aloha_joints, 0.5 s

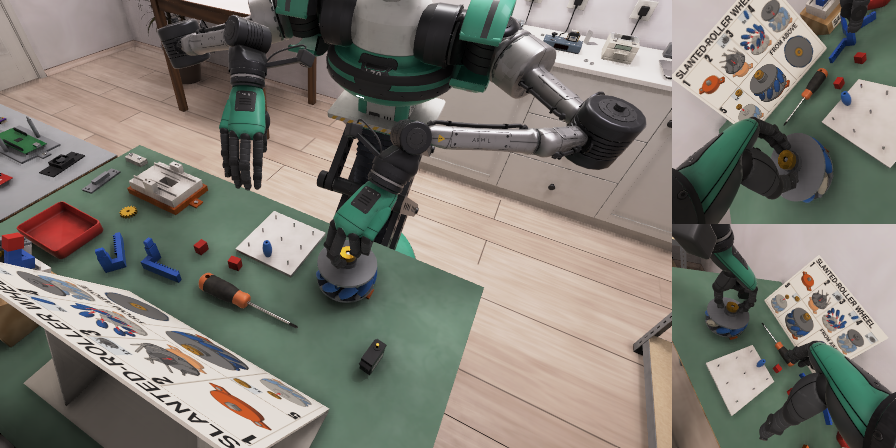R joints 73 54 -57 129 60 -82 43, 452 -101 987, 1 0 -100, 91 42 0, 96, tips 15 -12 123, 21 106 124, 4 106 125, -13 107 122, -28 104 102. L joints 83 54 -80 117 55 -66 47, 510 117 912, -1 1 -100, -94 35 1, 34, tips 15 -23 124, 24 -71 125, 7 -73 126, -10 -41 58, -22 -41 52. Torso joints 230. Base. Camera 935 265 1408, -66 -28 -69, -42 91 4
[1.447, 0.946, -1.395, 2.045, 0.960, -1.148, 0.819, 0.36, 0.015, -0.023, 0.124, 0.024, -0.071, 0.125, 0.007, -0.073, 0.126, -0.010, -0.041, 0.058, -0.022, -0.041, 0.052, 1.269, 0.943, -0.991, 2.257, 1.048, -1.423, 0.751, 1.00, 0.015, -0.012, 0.123, 0.021, 0.106, 0.124, 0.004, 0.106, 0.125, -0.013, 0.107, 0.122, -0.028, 0.104, 0.102, 0.230, 0.000, 0.000, 0.000]

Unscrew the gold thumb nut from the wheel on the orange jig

[1.412, 0.896, -1.302, 1.702, 1.758, -1.091, -0.649, 0.38, 0.016, -0.021, 0.124, 0.024, -0.072, 0.125, 0.007, -0.073, 0.125, -0.010, -0.040, 0.065, -0.022, -0.039, 0.059, 1.269, 0.943, -0.992, 2.256, 1.048, -1.422, 0.751, 1.00, 0.015, -0.012, 0.123, 0.021, 0.106, 0.124, 0.004, 0.106, 0.125, -0.013, 0.107, 0.122, -0.028, 0.104, 0.102, 0.230, 0.000, 0.000, 0.000]
